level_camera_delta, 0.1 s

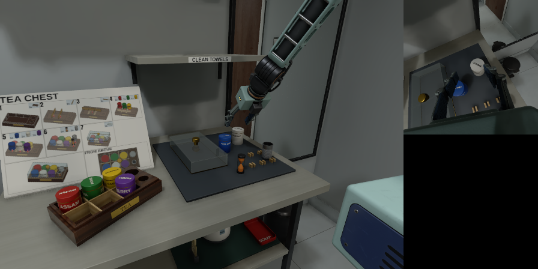R 145 267 838, -18 74 64, 96 1 27, 74. Camera 393, 0 36 93, 100 0 0

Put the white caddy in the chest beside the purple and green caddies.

R514502518500504499500
